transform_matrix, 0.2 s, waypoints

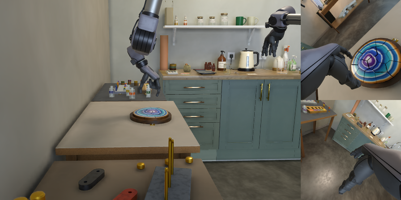R 344 -358 303, 0 0 -100, 100 0 0, 96, tips 15 -12 123, 26 105 124, 5 106 125, -16 106 122, -40 102 103. L 271 286 113, 2 15 -99, 16 98 15, 49, tips 15 -2 125, 24 -90 125, 5 -44 74, -11 -40 66, -27 -38 59. Base. Camera -1198 334 375, 98 -4 -20, -4 -100 0
right matrix: -0.001 1.000 0.000 0.344 1.000 0.001 0.000 -0.358 0.000 0.000 -1.000 0.303; gripper: 0.096; thumb: 0.015 -0.012 0.123; index: 0.026 0.105 0.124; middle: 0.005 0.106 0.125; ring: -0.016 0.106 0.122; little: -0.040 0.102 0.103
left matrix: -0.986 0.162 0.023 0.271 0.164 0.976 0.145 0.286 0.001 0.147 -0.989 0.113; gripper: 0.049; thumb: 0.015 -0.002 0.125; index: 0.024 -0.090 0.125; middle: 0.005 -0.044 0.074; ring: -0.011 -0.040 0.066; little: -0.027 -0.038 0.059
base: 0.000 0.000 0.000

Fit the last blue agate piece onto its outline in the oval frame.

left matrix: -0.999 0.034 0.003 0.289 0.034 0.981 0.190 0.276 0.004 0.190 -0.982 0.131; gripper: 0.050; index: 0.024 -0.091 0.126; ring: -0.012 -0.040 0.065; little: -0.027 -0.037 0.059
